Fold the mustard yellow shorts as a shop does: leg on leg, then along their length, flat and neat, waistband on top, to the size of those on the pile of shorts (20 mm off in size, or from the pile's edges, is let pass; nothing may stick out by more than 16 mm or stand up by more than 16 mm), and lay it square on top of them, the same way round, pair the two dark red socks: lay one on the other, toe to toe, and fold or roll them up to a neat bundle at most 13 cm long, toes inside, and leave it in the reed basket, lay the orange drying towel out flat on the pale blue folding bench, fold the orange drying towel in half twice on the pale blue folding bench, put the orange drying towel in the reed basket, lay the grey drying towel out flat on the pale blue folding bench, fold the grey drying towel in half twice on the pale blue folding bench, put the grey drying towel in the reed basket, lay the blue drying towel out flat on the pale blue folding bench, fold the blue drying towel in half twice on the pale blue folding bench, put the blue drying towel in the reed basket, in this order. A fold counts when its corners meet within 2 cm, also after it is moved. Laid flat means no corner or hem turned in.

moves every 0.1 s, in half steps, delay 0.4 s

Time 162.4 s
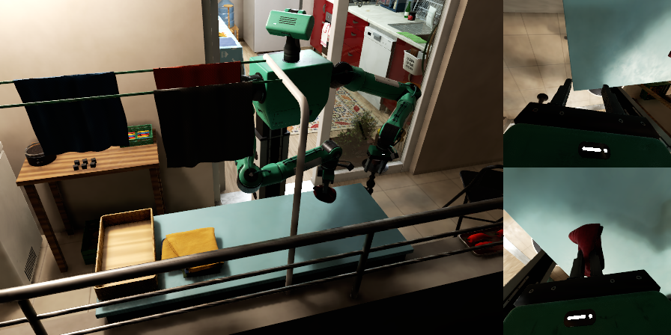C536 R586774585500600500487500401010e498732554 L644766612483598499402483496059e699704693

B499490499
B499490498
B500491498
B500492498
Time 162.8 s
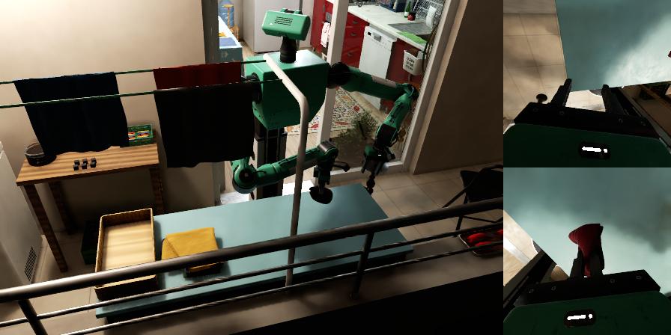C536 R581774583500600500486500401010e493732553 L640766610483598499402483496059e695704691

B499493499
B499493499
B499495499
B500496499
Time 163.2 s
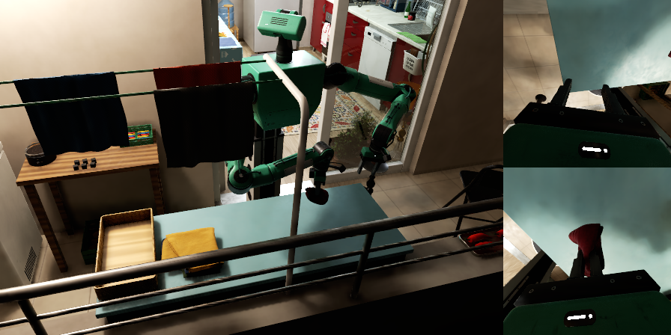C536 R576774582500600500486500401010e489732552 L635766608483599500402483497059e691704689

hold
hold
B500499500
B499498500
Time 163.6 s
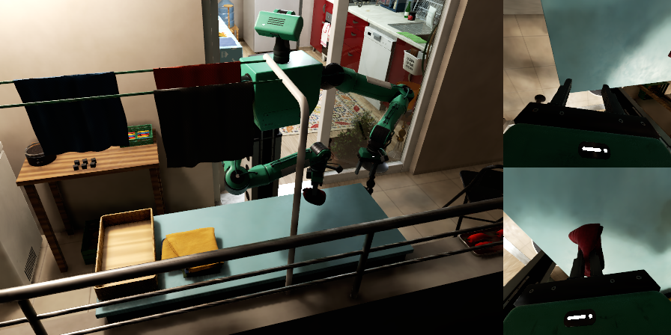C536 R573773581500600500485500401010e485732551 L632766607483598500402483497059e688704688

B499496499
B500495499
B500494499
B499493499
